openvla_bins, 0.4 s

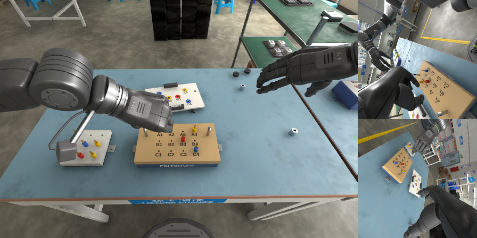R 269 -71 407, 7 23 97, -99 -13 10, 96, tips 15 -12 123, 21 106 124, 4 106 125, -13 107 122, -28 104 102. L -50 21 408, 11 23 97, -97 -19 15, 11, tips 15 -28 124, 15 -65 126, 6 -44 72, -10 -41 65, -22 -40 58. Base. Head 0 44. Camera 1280, 0 -62 -79

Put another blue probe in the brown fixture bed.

128 128 128 128 128 128 255 128 128 128 128 128 128 128 128 128 128 128 128 128 128 128 53 126 146 127 117 115 30 128 128 128 128 128 128 128 128 129 128 129 129 128 128 128 128 128 128 128 128
